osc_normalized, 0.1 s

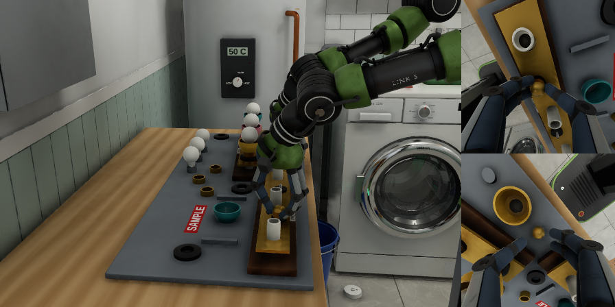R 381 -161 63, 0 0 -100, -79 62 0, 36, tips 0 -27 145, 12 26 147, -12 26 146. L 388 165 78, 0 0 -100, 91 -41 0, 15, tips 0 18 145, 12 -14 146, -12 -15 147. Base. Camera 373 971 470, 12 -94 -33, -99 -13 -1

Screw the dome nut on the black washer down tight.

[0.000, 0.000, 0.000, 0.000, 0.000, 0.000, 0.43, 0.000, 0.000, 0.000, 0.000, 0.000, 0.000, 0.000, 0.000, 0.000, -0.001, -0.007, 0.000, 0.007, 0.001, -0.255, 0.99, 0.000, 0.000, 0.000, 0.000, 0.000, 0.000, 0.000, 0.000, 0.000, 0.000, 0.000, 0.000]
